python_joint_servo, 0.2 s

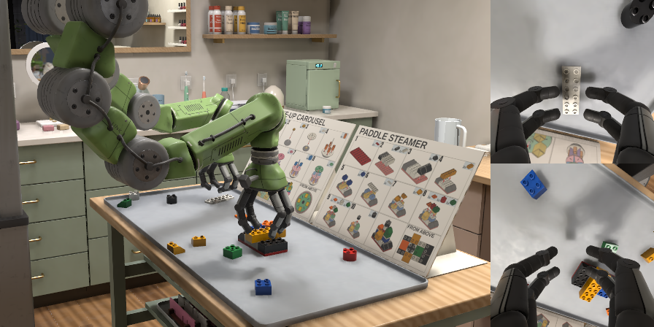R joints -7 -23 53 79 127 139 14, 430 -156 913, 1 1 -100, -49 87 0, 43, tips 18 -30 147, 18 29 146, -18 29 147, -18 -29 147. L joints 19 32 6 54 143 112 50, 582 368 854, 0 0 -100, -28 96 0, 34, tips 19 25 130, 18 -25 131, -18 -25 130, -18 25 131. Torso joints 797. Base. Camera -249 -1289 1348, 48 85 -21, 87 -49 0
right.servo_j([-0.114, -0.408, 0.923, 1.386, 2.218, 2.425, 0.243])
right.gripper.move(0.043)
right.move_thumb(0.018, -0.030, 0.147)
right.move_index(0.018, 0.029, 0.146)
right.move_middle(-0.018, 0.029, 0.147)
right.move_ring(-0.018, -0.029, 0.147)
left.servo_j([0.330, 0.565, 0.102, 0.941, 2.503, 1.963, 0.879])
left.gripper.move(0.034)
left.move_thumb(0.019, 0.025, 0.130)
left.move_index(0.018, -0.025, 0.131)
left.move_middle(-0.018, -0.025, 0.130)
left.move_ring(-0.018, 0.025, 0.131)
torso.move(0.797)
base.move(0.000, 0.000, 0.000)

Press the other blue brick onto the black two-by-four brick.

right.servo_j([0.040, -0.461, 0.858, 1.492, 2.214, 2.421, 0.492])
right.move_index(0.018, 0.030, 0.146)
left.servo_j([0.330, 0.565, 0.102, 0.941, 2.502, 1.962, 0.880])
left.move_middle(-0.018, -0.026, 0.130)
